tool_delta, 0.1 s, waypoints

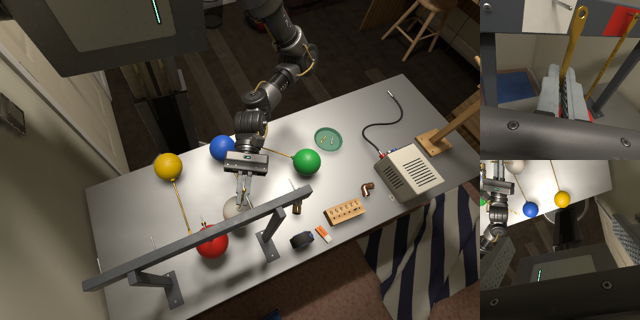R -217 142 240, 0 100 0, -96 0 -29, 110. L 18 634 202, -11 18 -98, -99 -4 10, 5. Camera 915, 2 90 44, 100 -2 0

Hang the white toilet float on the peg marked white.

R500500500 L500500501500500500495
